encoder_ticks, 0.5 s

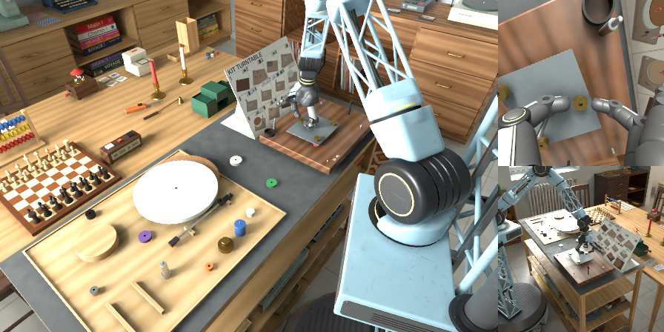R joints 45 45 -19 103 26 33 -37, 409 -585 893, 3 -4 -100, 73 -68 5, 34, tips 0 -30 158, 30 125 157, 0 27 160, -30 122 159. Torso joints 558. Base. Camera 223 590 1709, 25 -70 -67, -95 -32 -1
2560,2563,1830,3218,2341,2423,1630,34,0,-30,158,30,125,157,0,27,160,-30,122,159,558,0,0,2048

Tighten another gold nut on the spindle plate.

2560,2564,1830,3218,2342,2424,1631,20,0,-26,158,30,124,157,0,17,160,-30,126,156,558,0,0,2048
